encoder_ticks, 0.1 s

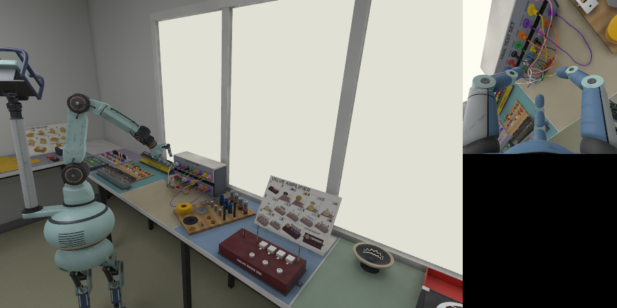R joints 85 3 124 57 29 107, 117 -485 302, 35 -51 -79, -43 66 -62, 61, tips 0 -38 147, 34 19 147, -33 19 147. Torso joints 284. Base. Camera -1489 -475 857, 92 -25 -31, -26 -97 2
3020,2083,3457,2700,2374,3268,61,0,-38,147,34,19,147,-33,19,147,284,0,0,2048

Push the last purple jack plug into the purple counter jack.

done
